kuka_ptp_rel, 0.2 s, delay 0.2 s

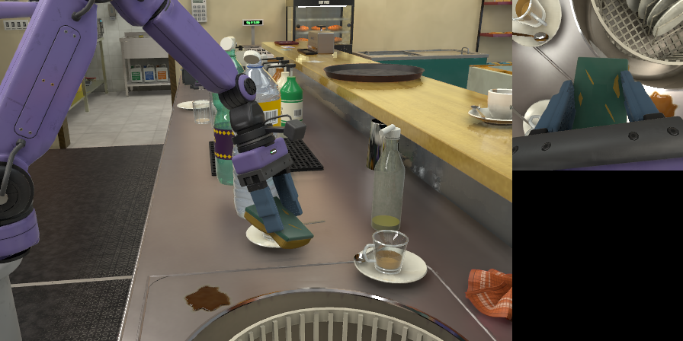R joints 36 -66 26 109 -33 40 -90, 489 58 120, 32 -22 -92, -57 -82 0, 58. Camera 399 -668 448, 6 95 -32, 100 -7 -2

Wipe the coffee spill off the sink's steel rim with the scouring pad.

PTP_REL {A1 1.82, A2 -3.88, A3 2.61, A4 4.37, A5 -7.01, A6 -4.46, A7 10.30}
GRIP(57.0)
